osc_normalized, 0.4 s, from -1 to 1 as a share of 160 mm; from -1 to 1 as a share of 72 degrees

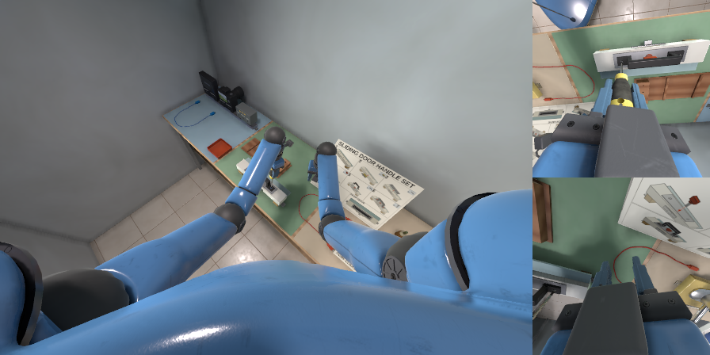R 540 -300 894, 0 0 -100, -33 -94 0, 40. L 539 -82 996, 0 0 -100, 92 39 0, 33. Base. Camera 97 -7 1685, 51 -5 -86, -10 -100 0

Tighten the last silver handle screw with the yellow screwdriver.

[0.000, 0.000, 0.000, 0.000, 0.000, 0.000, 0.14, -0.014, 0.000, -0.006, -0.001, 0.000, -0.713, 0.52, 0.000, 0.000, 0.000]
